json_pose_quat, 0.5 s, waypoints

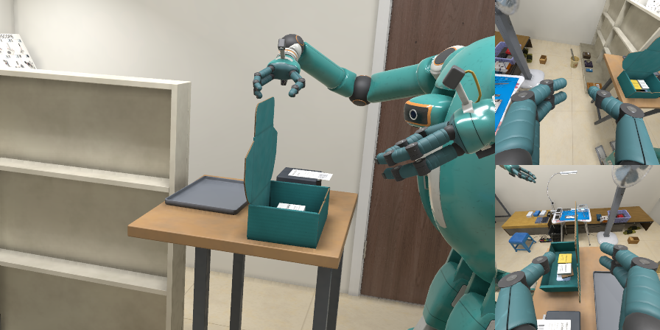R 496 -126 309, 14 87 -46, 99 -17 -1, 67, tips 0 -43 146, 12 41 147, -12 42 147. L 323 529 291, 81 -32 -50, -28 -95 15, 32, tips 0 25 146, 12 -24 147, -12 -24 147. Base. Camera 485 1292 447, 5 -97 -23, -100 -6 5
{"right": {"position": [0.496, -0.126, 0.309], "rotation": [0.337, -0.656, -0.549, -0.393], "gripper": 0.067, "thumb": [0.000, -0.043, 0.146], "index": [0.012, 0.041, 0.147], "middle": [-0.012, 0.042, 0.147]}, "left": {"position": [0.323, 0.529, 0.291], "rotation": [0.135, 0.862, -0.087, 0.481], "gripper": 0.032, "thumb": [0.000, 0.025, 0.146], "index": [0.012, -0.024, 0.147], "middle": [-0.012, -0.024, 0.147]}, "base": [0.000, 0.000, 0.000]}

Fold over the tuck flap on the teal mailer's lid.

{"right": {"position": [0.497, -0.117, 0.304], "rotation": [0.332, -0.655, -0.549, -0.398], "gripper": 0.057, "thumb": [0.000, -0.038, 0.146], "index": [0.012, 0.036, 0.147], "middle": [-0.012, 0.037, 0.147]}, "left": {"index": [0.012, -0.023, 0.147], "middle": [-0.012, -0.023, 0.147]}}
